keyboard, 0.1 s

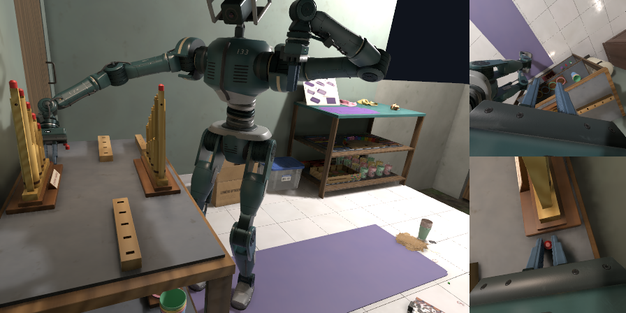R -632 429 1016, 24 82 -52, -91 0 -41, 16. L 180 91 926, 0 100 1, -40 0 -92, 31. Base. Camera 456, 3 33 94, 100 -8 0

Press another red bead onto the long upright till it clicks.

R> x16
